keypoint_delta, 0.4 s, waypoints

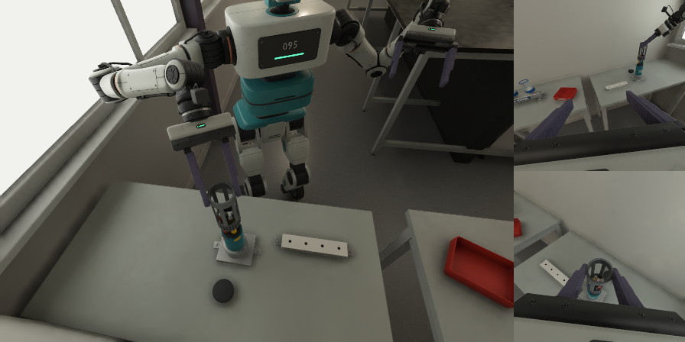R -91 418 272, 24 70 -67, -94 0 -35, 58. L 467 374 650, -35 42 -84, -93 -2 38, 128. Base. Camera 1487, -3 78 63, 100 4 0

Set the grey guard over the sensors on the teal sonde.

R500536501491499496509500503 L500500500 B500500500
